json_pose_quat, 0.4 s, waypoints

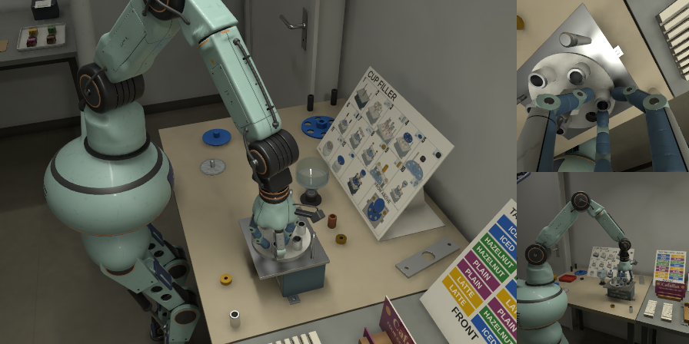R 265 -420 931, 4 1 -100, -92 -39 -4, 29, tips 0 -23 146, 20 11 146, -20 11 146. Base. Camera 25 -1126 1727, 22 75 -62, 96 -29 -2
{"arm": {"position": [0.265, -0.420, 0.931], "rotation": [0.015, -0.834, 0.552, -0.013], "gripper": 0.029, "thumb": [0.000, -0.023, 0.146], "index": [0.020, 0.011, 0.146], "middle": [-0.020, 0.011, 0.146]}, "base": [0.000, 0.000, 0.000]}

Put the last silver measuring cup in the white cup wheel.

{"arm": {"position": [0.239, -0.437, 0.974], "rotation": [0.009, -0.808, 0.589, -0.011], "middle": [-0.019, 0.011, 0.146]}}
